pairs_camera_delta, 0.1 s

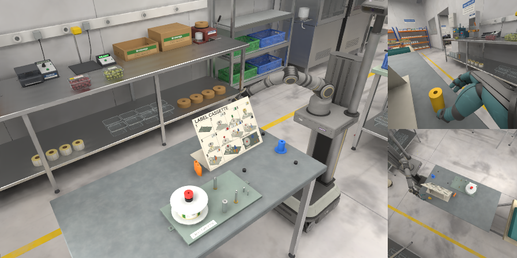R 200 -73 1869, -21 95 -23, -95 -14 30, 51, tips 12 8 105, 18 71 105, 3 71 105. Base. Camera 1062, -4 -83 -55

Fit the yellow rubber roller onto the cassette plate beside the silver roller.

position x=-21 y=+5 z=-6 rotation rx=+0.5 ry=+1.3 rz=+1.4 grip=+1 index index_x=+0 index_y=-1 index_z=+0 middle middle_x=+0 middle_y=+0 middle_z=+0 | base forward=+0 left=+0 turn_left=+0.0
